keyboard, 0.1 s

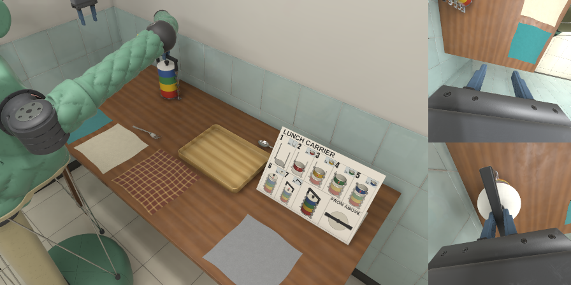R -268 902 1675, -1 100 -1, -67 -1 -74, 17. L -611 671 1610, 0 100 0, -66 0 -75, 55. Base. Camera 1931, 0 68 74, 100 1 0

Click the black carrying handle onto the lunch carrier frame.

R> f1 s1 x17
